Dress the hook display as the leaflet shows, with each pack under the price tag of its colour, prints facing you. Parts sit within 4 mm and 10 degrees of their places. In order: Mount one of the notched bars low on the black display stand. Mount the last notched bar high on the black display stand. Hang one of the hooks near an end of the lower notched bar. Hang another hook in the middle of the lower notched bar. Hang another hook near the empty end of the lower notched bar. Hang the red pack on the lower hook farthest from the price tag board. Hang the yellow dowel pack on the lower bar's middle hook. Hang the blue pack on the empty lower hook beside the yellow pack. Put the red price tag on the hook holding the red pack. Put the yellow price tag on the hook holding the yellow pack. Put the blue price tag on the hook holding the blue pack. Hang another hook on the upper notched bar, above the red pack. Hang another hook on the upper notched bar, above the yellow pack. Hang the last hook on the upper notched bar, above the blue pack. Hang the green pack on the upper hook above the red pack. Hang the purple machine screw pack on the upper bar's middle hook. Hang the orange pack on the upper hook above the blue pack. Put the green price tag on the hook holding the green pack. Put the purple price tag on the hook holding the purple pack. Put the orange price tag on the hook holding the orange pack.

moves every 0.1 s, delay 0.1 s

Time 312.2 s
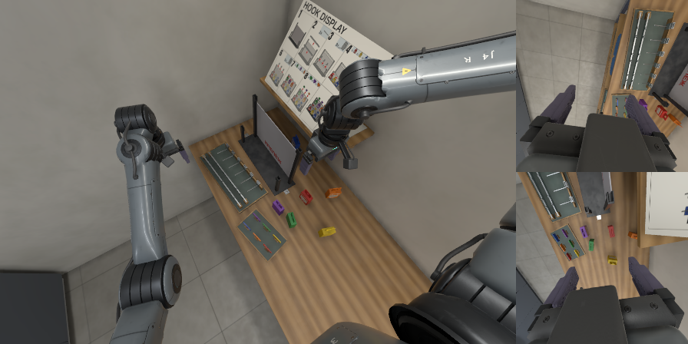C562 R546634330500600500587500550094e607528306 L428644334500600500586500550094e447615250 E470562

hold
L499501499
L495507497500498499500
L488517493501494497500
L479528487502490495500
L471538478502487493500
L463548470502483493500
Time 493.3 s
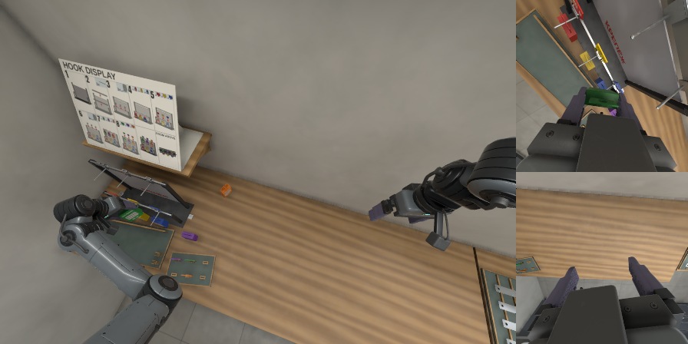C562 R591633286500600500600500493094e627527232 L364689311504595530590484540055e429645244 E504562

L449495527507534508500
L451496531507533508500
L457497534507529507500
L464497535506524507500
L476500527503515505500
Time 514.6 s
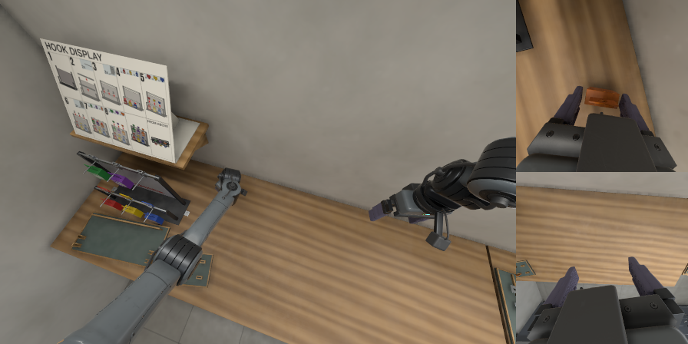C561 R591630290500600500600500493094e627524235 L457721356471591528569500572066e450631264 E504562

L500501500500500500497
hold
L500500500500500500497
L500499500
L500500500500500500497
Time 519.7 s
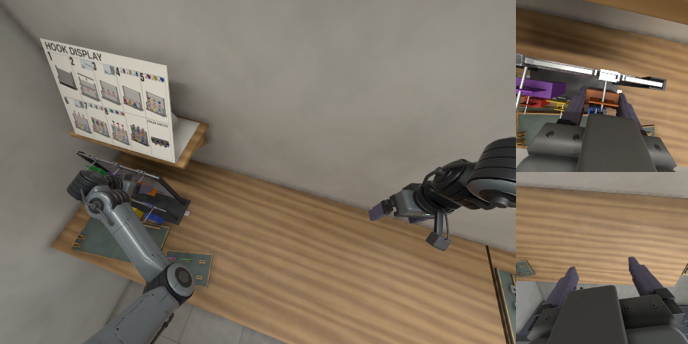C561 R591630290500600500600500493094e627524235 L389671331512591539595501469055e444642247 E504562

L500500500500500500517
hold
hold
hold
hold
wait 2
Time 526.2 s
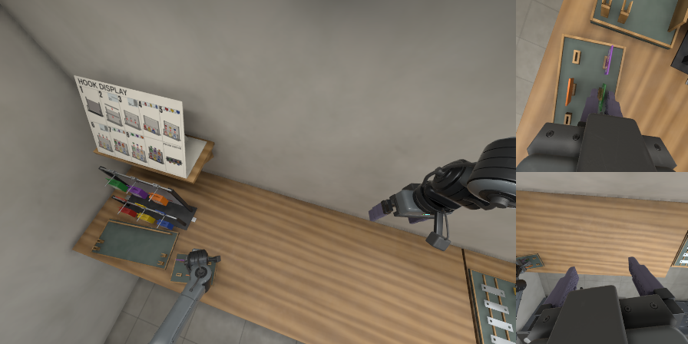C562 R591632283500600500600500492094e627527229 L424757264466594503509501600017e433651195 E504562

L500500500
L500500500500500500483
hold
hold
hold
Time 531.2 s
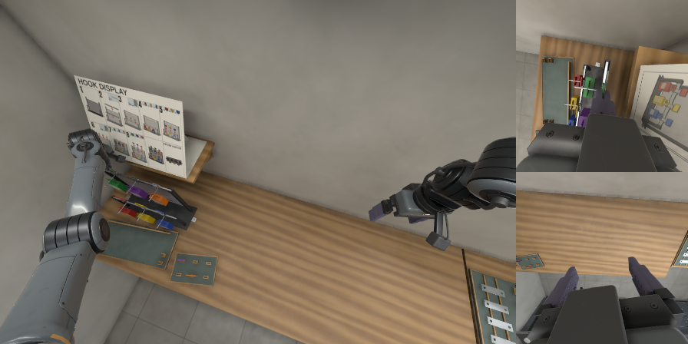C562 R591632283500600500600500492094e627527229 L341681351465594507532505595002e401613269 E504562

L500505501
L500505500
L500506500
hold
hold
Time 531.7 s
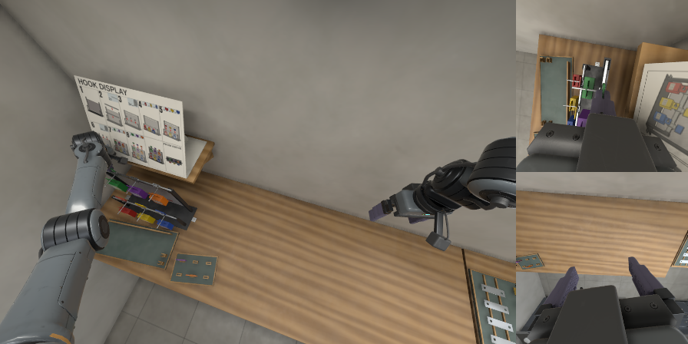C562 R591632283500600500600500492094e627527229 L341684352465594507532505595002e401611270 E504562

L500500500500500500510
L500500500500500500508
hold
hold
hold
L500500501
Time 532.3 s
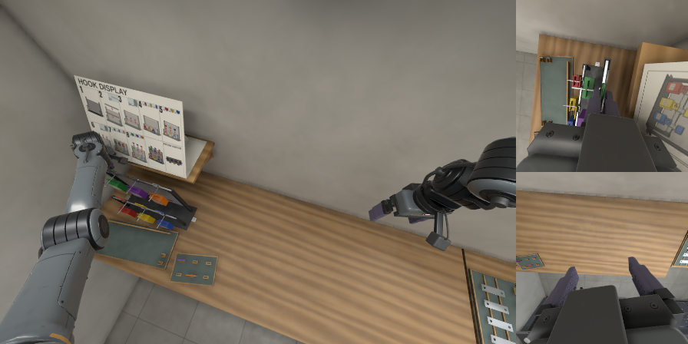C562 R591632283500600500600500492094e627527229 L341684352465594507532505595009e401611270 E504562

L501500503
hold
L501500502
hold
L500500500
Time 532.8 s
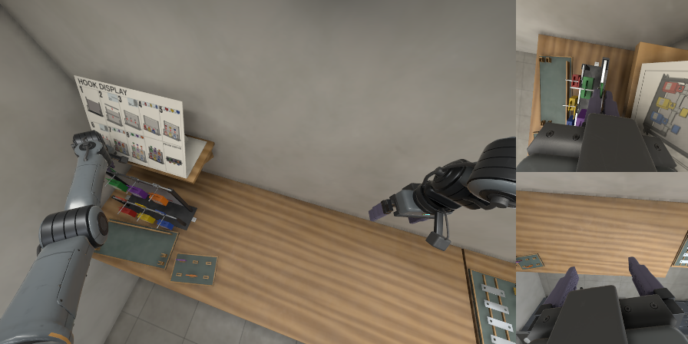C562 R591632283500600500600500492094e627527229 L341684353465594507532505595009e401609272 E504562

L499500499
hold
L500500499
L500500499
hold
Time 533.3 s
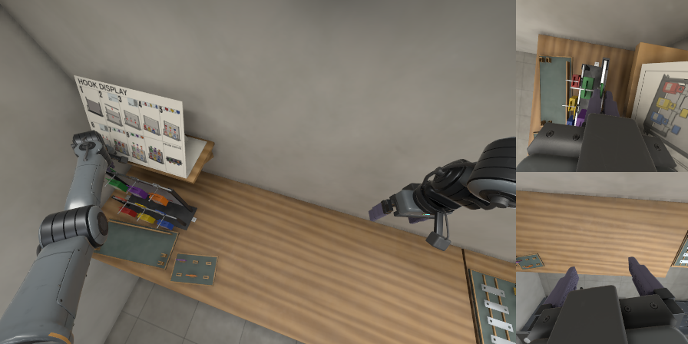C562 R591632283500600500600500492094e627527229 L341684352465594507532505595009e401610271 E504562

hold
L500486500500500500508
L501473498
L507476491
L515488480500499499500
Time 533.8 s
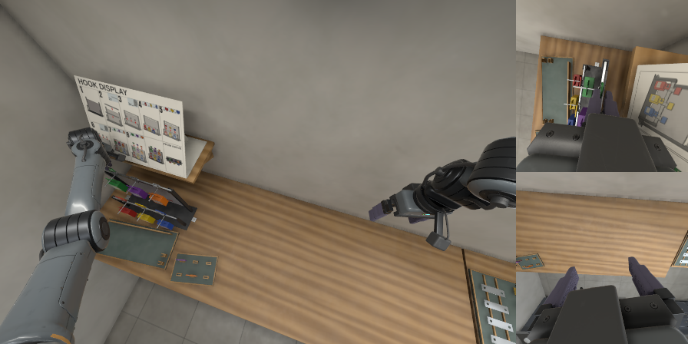C562 R591632283500600500600500492094e627527229 L341676352465593507532505595015e400617266 E504562

L526503468500498499500
L532513461
L535522459499499499500
L534526459499498499500
L533528460
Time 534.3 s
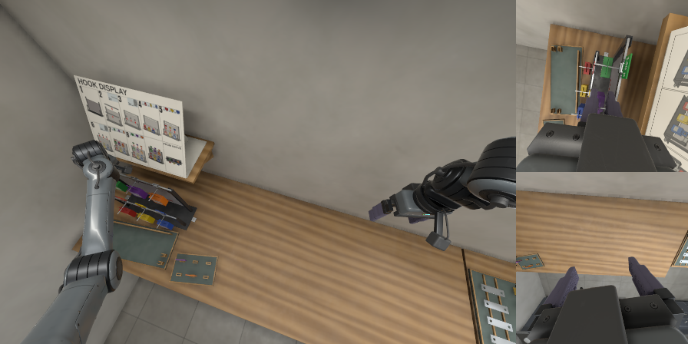C562 R591632283500600500600500492094e627527229 L358682331466594506530504595017e404637243 E504562

L533530460499498499500
L531531462
L530532463500498498500
L530533462500498498500
L529534463500497498500
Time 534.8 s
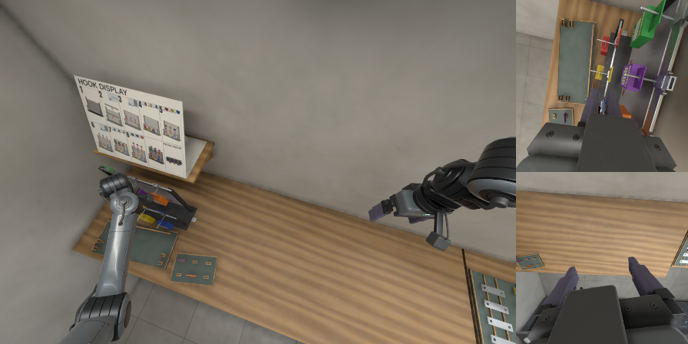C562 R591632283500600500600500492094e627527229 L373697312468595505527504596017e411647221 E504562

L528535464500497498500
L528536464500498497500e519507465
L528537464500497497500
L526537464500497497500
L526538466500497497500
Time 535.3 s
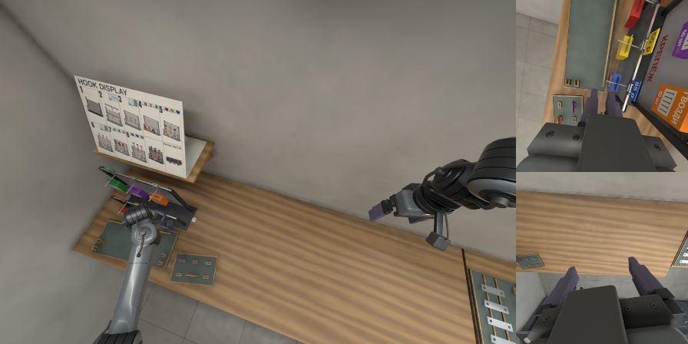C562 R591632283500600500600500492094e627527229 L388717292472596504522503598017e422651202 E504562

L525539466501496497500
L525540467501496497500
L524540467500496497500
L523540470500496496500
L520537473500496496500
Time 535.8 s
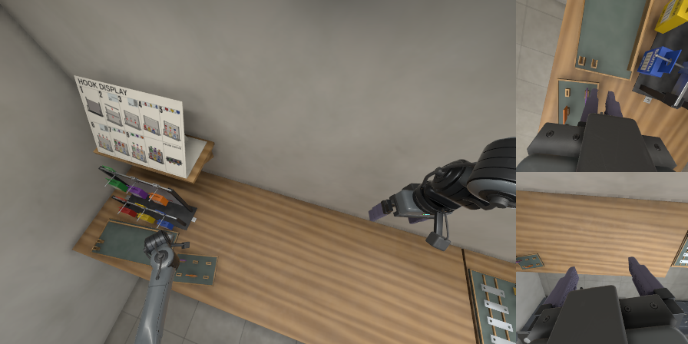C562 R591632283500600500600500492094e627527229 L402739273478597502515501599017e438651193 E504562

L515528482500496497500
L509518490
L504510496501499499500
L502504498
hold
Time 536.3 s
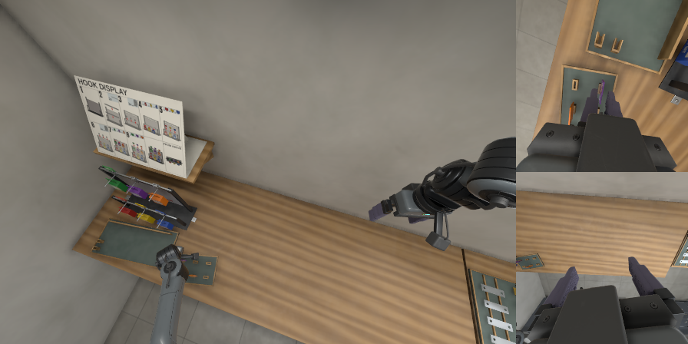C562 R591632283500600500600500492094e627527229 L408750266482598502510500599017e444651192 E504562

hold
L500500500
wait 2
L500507500499500499500
L500515500
L500517501
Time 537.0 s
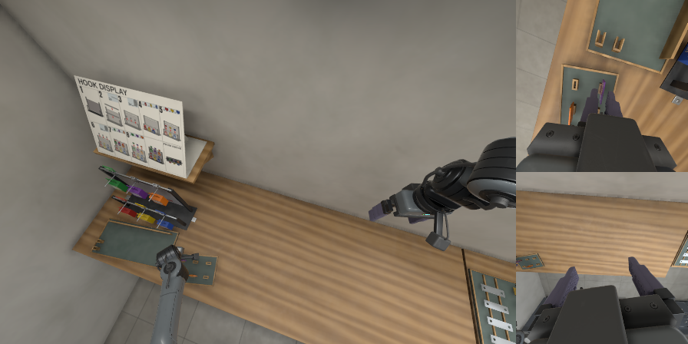C562 R591632283500600500600500492094e627527229 L408753266483599501510500599017e444651194 E504562

L500515500
L500509500
L500503500
hold
L500500500500499500483
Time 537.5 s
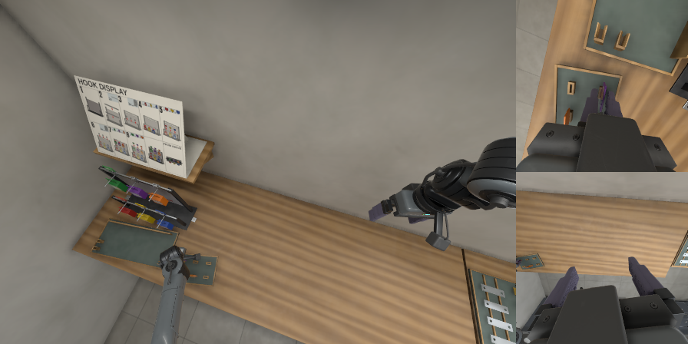C562 R591632283500600500600500492094e627527229 L408758266483599501510501599017e443652197 E504562

hold
hold
hold
hold
hold
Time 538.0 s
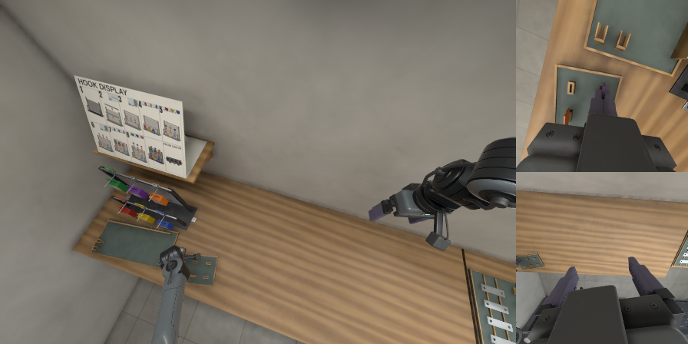C562 R591632283500600500600500492094e627527229 L408758266483599501509501600002e444652197 E504562

hold
hold
L500487500
L499474502500501500500
L493468509500503500500
L485465518500505499500
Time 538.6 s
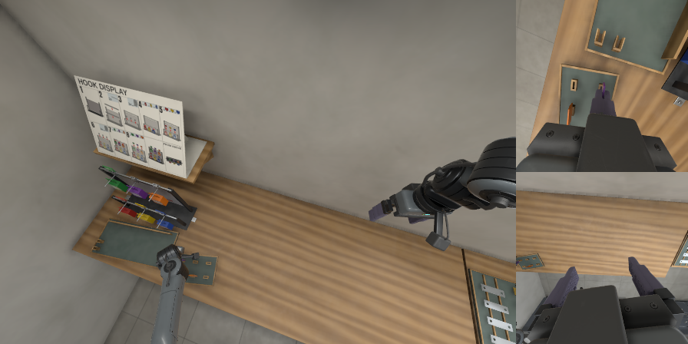C562 R592632283500600500600500492094e627527229 L407749267483598502511500599002e443651193 E504562

L479460526499506499500
L476457530499506500500
L477457532500506500500
L477457533500506499500
L477458533499505499500
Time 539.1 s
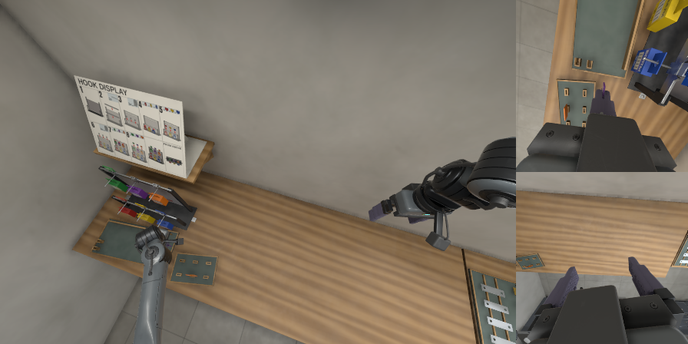C562 R592632283500600500600500492094e627527229 L395726283484599503523501597002e433652200 E504562

L477458535499504500500
L478459536500503500500
L478460536500503500500
L478461537499503500500
L478461538
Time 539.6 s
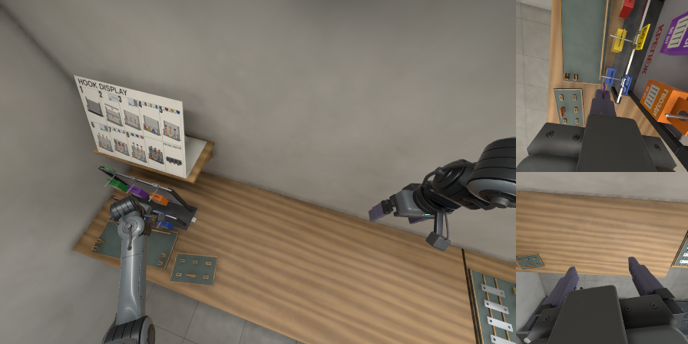C562 R591632283500600500600500492094e627527229 L383703303485599503529502596002e421650217 E504562

L479462540500502500500
L479464541
L480466543499501501500
L480468544
L482473546499500501500
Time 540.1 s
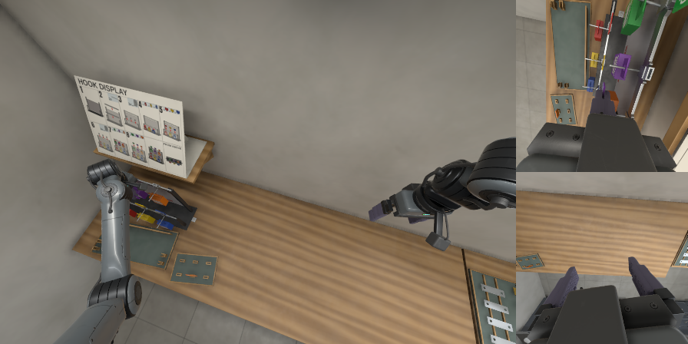C562 R591632283500600500600500492094e627527229 L372684326484599502531503595002e411641242 E504562

L484480545
L489491535500500501500
L494500522500501501500
L498505511
L499503505
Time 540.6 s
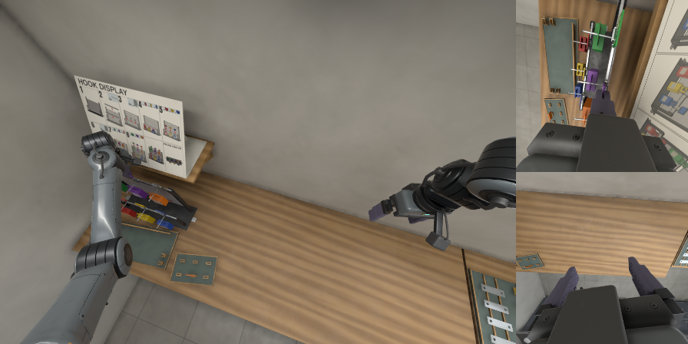C562 R591632283500600500600500492094e627527229 L366680343483599500532505595002e408629258 E504562

hold
hold
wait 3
L500502500
L500504500
L501505500500501501500
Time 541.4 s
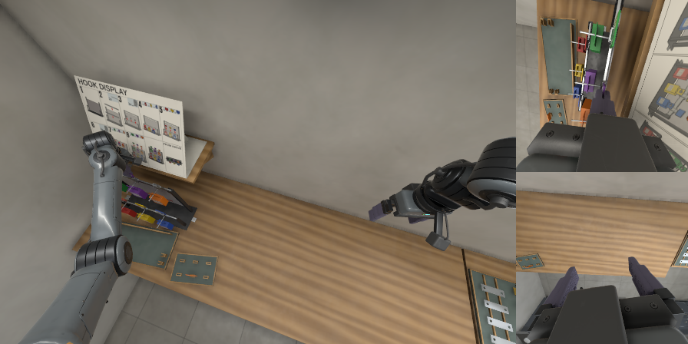C562 R591632283500600500600500492094e627527229 L366681343483598501532505595002e408629258 E504562

L501505501
L500506501
L500506500
L500506500
L500505500
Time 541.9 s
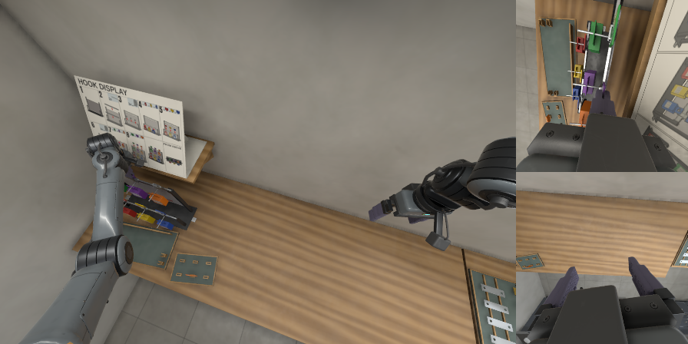C562 R591632283500600500600500492094e627527229 L367684343482598501533505594002e409629258 E504562

hold
hold
L500501500500500500510
L500501500500500500508
hold
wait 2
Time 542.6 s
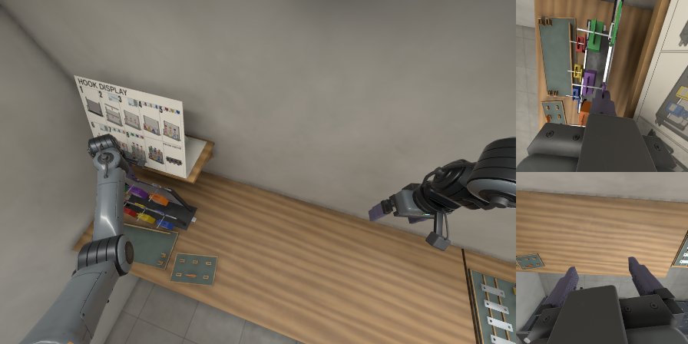C562 R591632283500600500600500492094e627527229 L367685343482598501532505594009e409629259 E504562

hold
L500499501
L501500502
L501500503
L501500503
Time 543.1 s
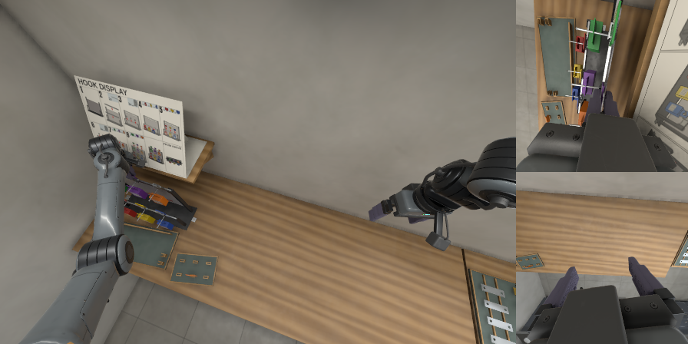C562 R591632283500600500600500492094e627527229 L367685344482598501532505594009e409629259 E504562

hold
hold
L499499499
hold
L500500499
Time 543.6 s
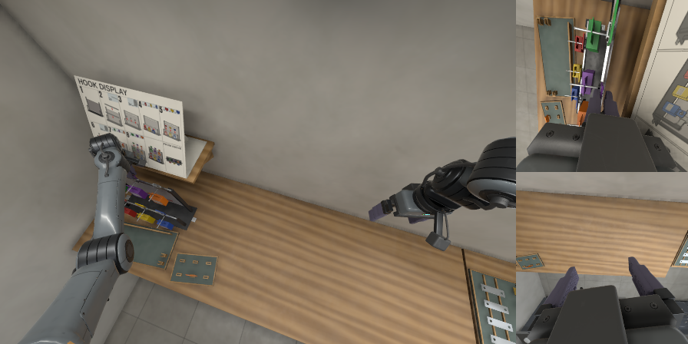C562 R591632283500600500600500492094e627527229 L367684344482598501532505594009e409628259 E504562

hold
hold
hold
L500487500500500500508
L501474498
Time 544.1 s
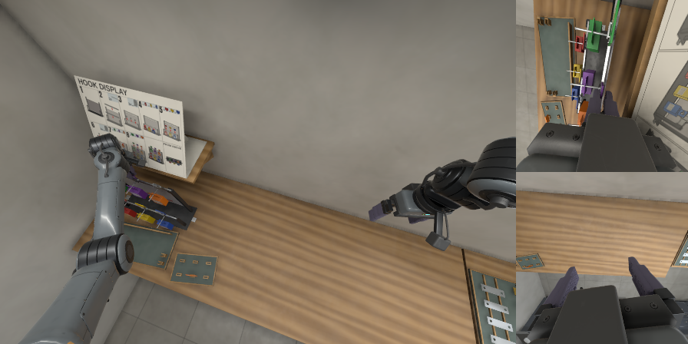C562 R592632283500600500600500492094e627527229 L367682344482598501532505594009e409629259 E504562

L505474491501498500500
L513484480501496500500
L522499467501494501500
L527511459502494501500
L529521454502495500500
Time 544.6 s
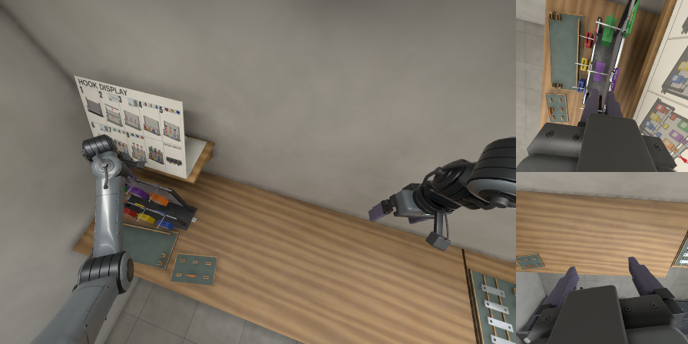C562 R591632283500600500600500492094e627527229 L375677331481598502525503597017e409639244 E504562

L528526455501495500500
L527528457501496500500
L526530458501496500500
L526531458500497500500
L525532459500497500500
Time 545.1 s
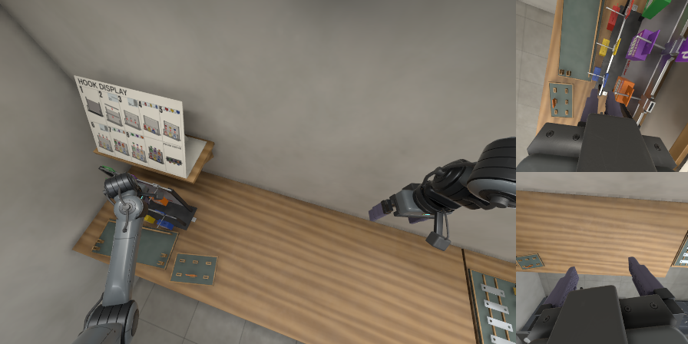C562 R591632283500600500600500492094e627527229 L391694304480598503517500598017e413648218 E504562

L525533460
L525534460500498500500
L524535460500498500500
L523536461500498499500
L523537461500498499500
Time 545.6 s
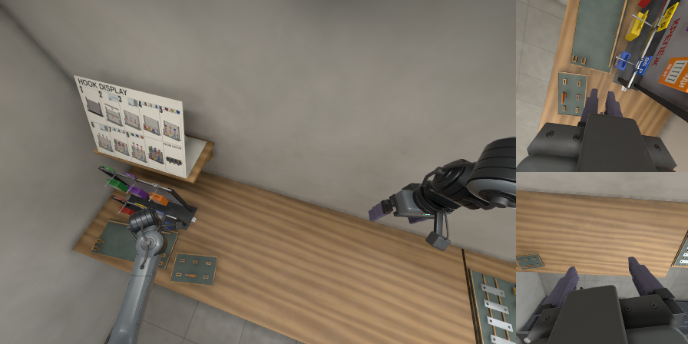C562 R591632283500600500600500492094e627527229 L403711284480598503514500599017e421650195 E504562

L524537462e519496465
L523537463500499500500e519495468
L522538463500499499500e522495473
L522540464500499499500
L521540464500499499500
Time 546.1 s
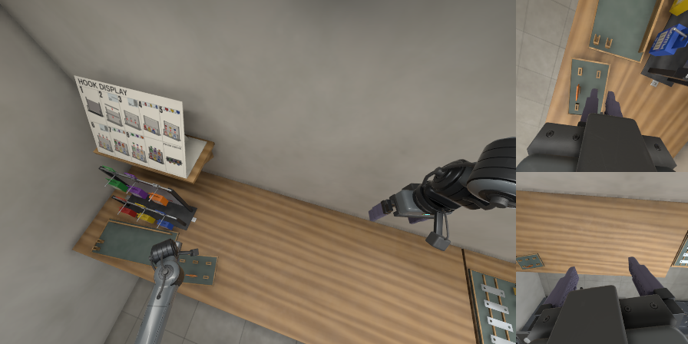C562 R591632283500600500600500492094e627527229 L417734262482598502511500599017e432648179 E504562

L519540466
L516537470500499499500
L511528478
L506519487
L501510494
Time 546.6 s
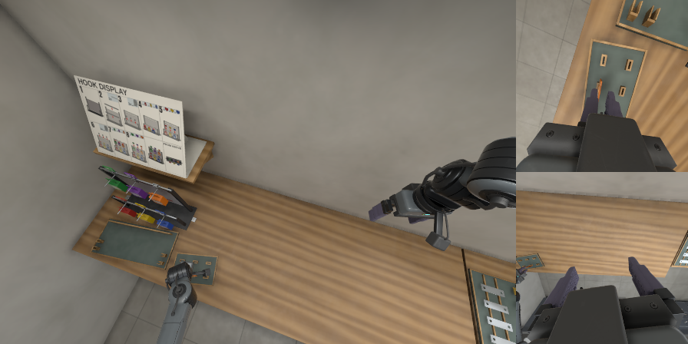C562 R591632283500600500600500492094e627527229 L423749250483598502510500599017e442646175 E504562

L500505498
hold
hold
hold
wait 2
L500507501500499500500
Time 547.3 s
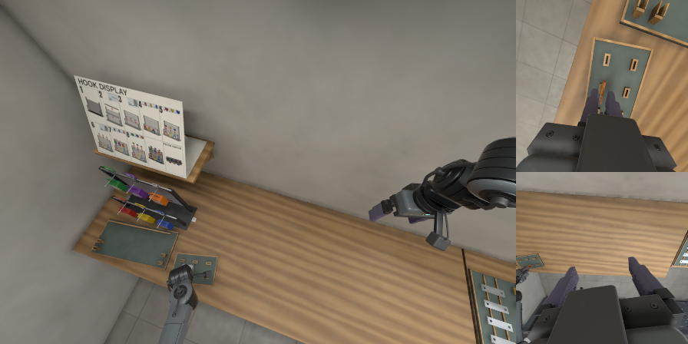C562 R591632283500600500600500492094e627527229 L423751249483598502510500599017e442646175 E504562

L501514501
L501517501
L500515500
L500509500
hold
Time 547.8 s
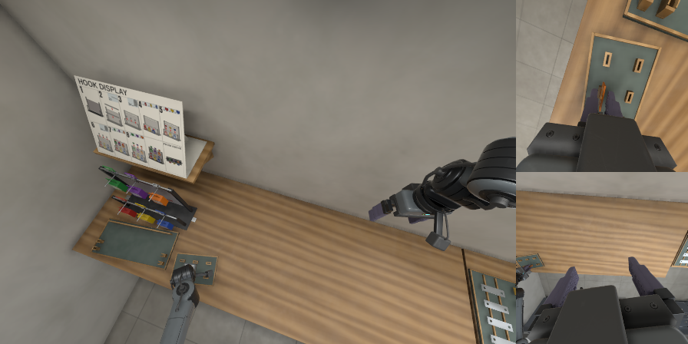C562 R591632283500600500600500492094e627527229 L423758249483598502509500600017e443648179 E504562

hold
L500500500499500500483
L500500500
L500500501500500500500
hold
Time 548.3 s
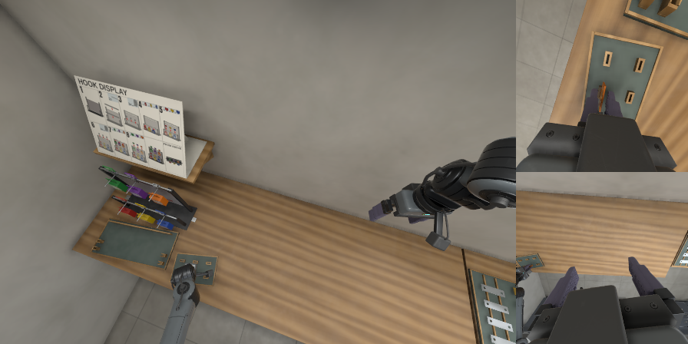C562 R591632283500600500600500492094e627527229 L423758250483598501509500600016e443648180 E504562

hold
hold
hold
hold
L500487500
L499474502e494495485
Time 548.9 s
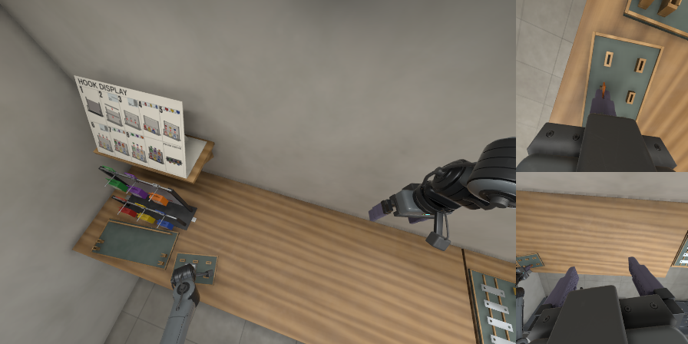C562 R591632283500600500600500492094e627527229 L423756250483598501509500600002e443647179 E504562

L496467511501502499500
L492463522501504499500
L491459532501504498500
L490457537502504498500
L489457539502503498500
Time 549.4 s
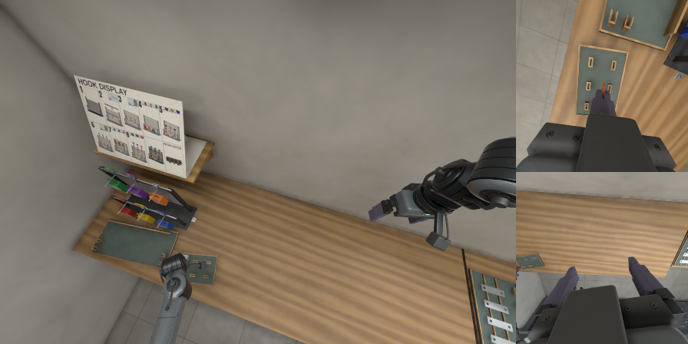C562 R591632283500600500600500492094e627527229 L419732265486599505516497599002e438647178 E504562

L488457539502503498500
L488458540502503499500
L488459541501503499500
L487459542500503499500
L486460542500503500500
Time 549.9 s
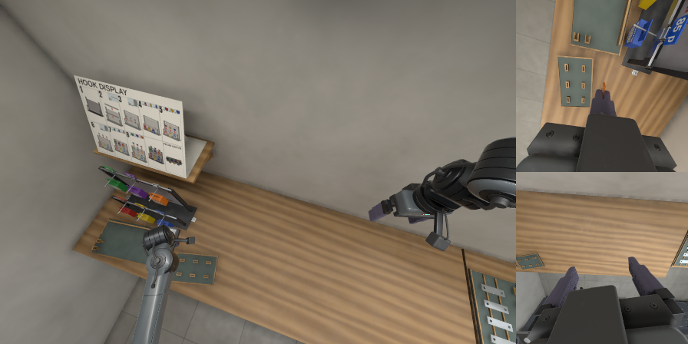C562 R591632283500600500600500492094e627527229 L413711285488599508521495598002e430651192 E504562

L485462542
L485463543500502500500
L484464544499503501500
L483465544498503501500
L481466545498502502500
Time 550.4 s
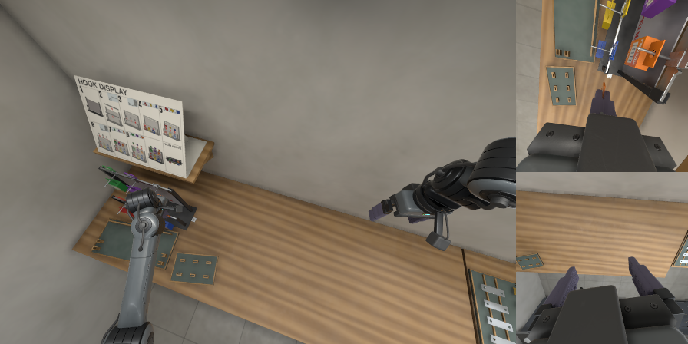C562 R591632283500600500600500492094e627527229 L404691308487599507525497597002e421650217 E504562

L481468546498502502500
L480473546497503503500
L480480543496503503500
L483490532497503502500
L489498521498502502500
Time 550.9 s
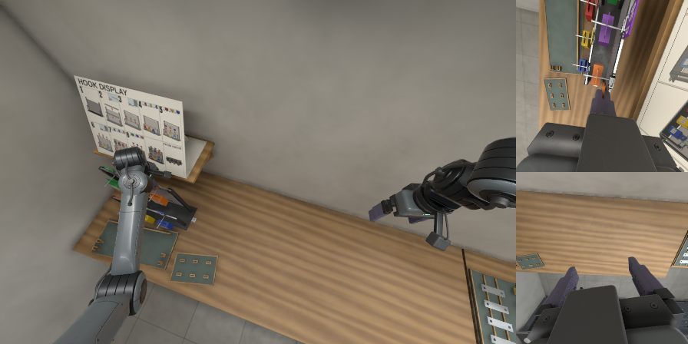C562 R591632283500600500600500492094e627527229 L394679332483599502530504595002e415641243 E504562

L495503510499502501500
L498503504
L499503500500500500500
hold
hold
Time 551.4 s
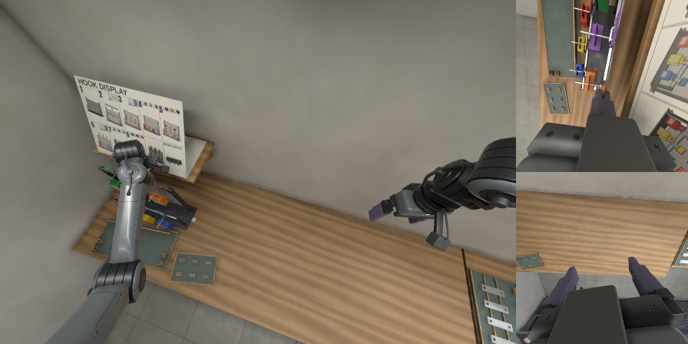C562 R591632283500600500600500492094e627527229 L392680334482598501531505595002e415640246 E504562

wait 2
L501501500
L501503500500501501500
L500505500
L500506500
L500506501
L500506501
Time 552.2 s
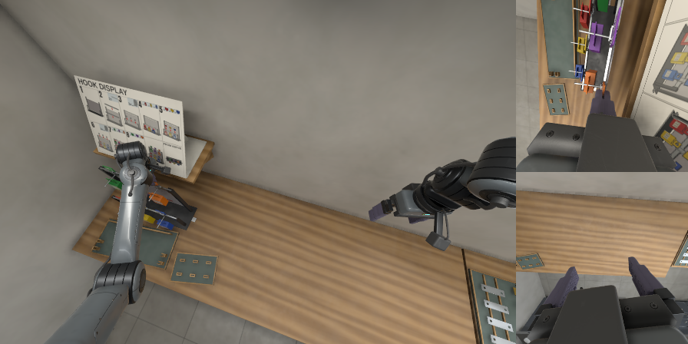C562 R591632283500600500600500492094e627527229 L393682334481598501532505595002e415640245 E504562

L500505500
L500504500
hold
hold
L500500500
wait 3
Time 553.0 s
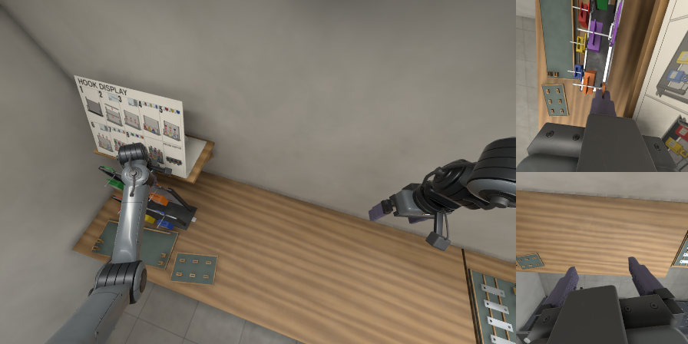C562 R591632283500600500600500492094e627527229 L393684334481598501532505595002e415640245 E504562

L500500500500500500510
L500500500500500500508
hold
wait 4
L501501501
L501501502
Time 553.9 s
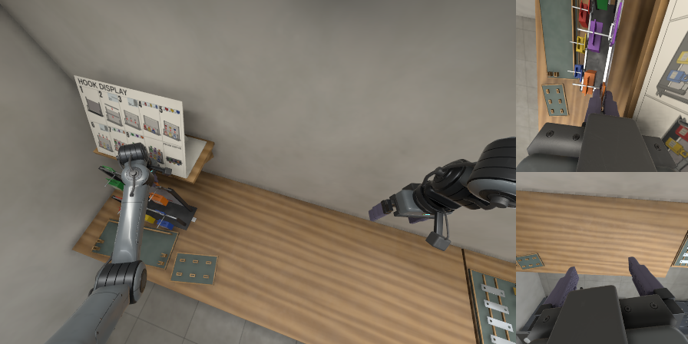C562 R591632283500600500600500492094e627527229 L393684334481598501532505595009e415640245 E504562

L501501503
L500500503
L500500501
L500500500
L500500499
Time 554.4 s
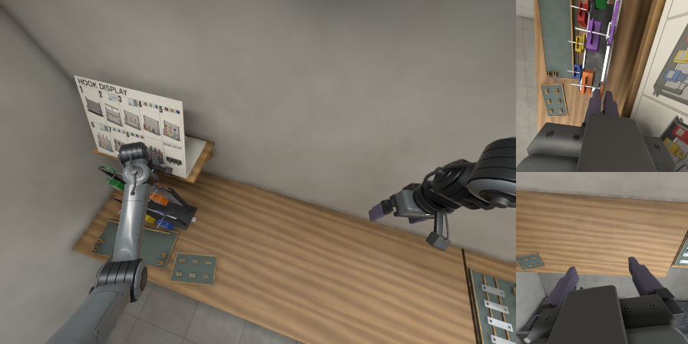C562 R591632283500600500600500492094e627527229 L393684335481598501532505595009e416640246 E504562

L499500499
L499500499
hold
hold
hold
L500487500500500500508
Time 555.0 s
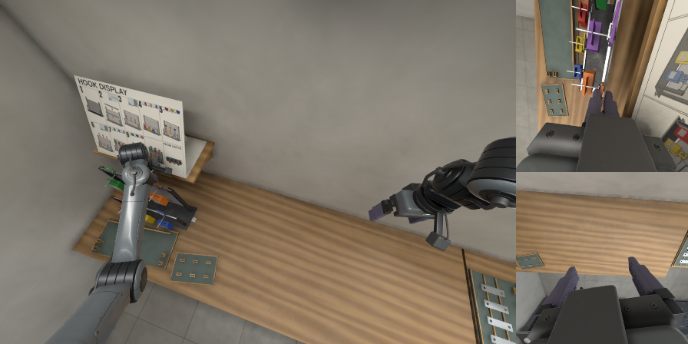C562 R591632283500600500600500492094e627527229 L393684335481598501532505595009e416640246 E504562

L499475499502500501500
L488476495510500504500
L477487486517500508540
L466496476522500510540
L459500471524500510540
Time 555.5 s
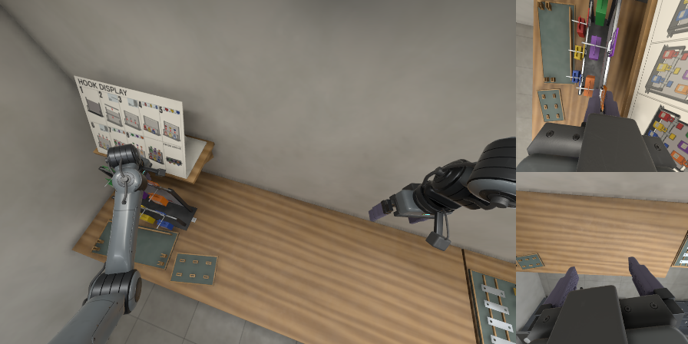C562 R591632283500600500600500492094e627527228 L386675331474595519532491594025e411645230 E504562

L457503465517500508540
L458505461509500505540
L460506458499500500533
L464508455489499496500
L467506455480500492500
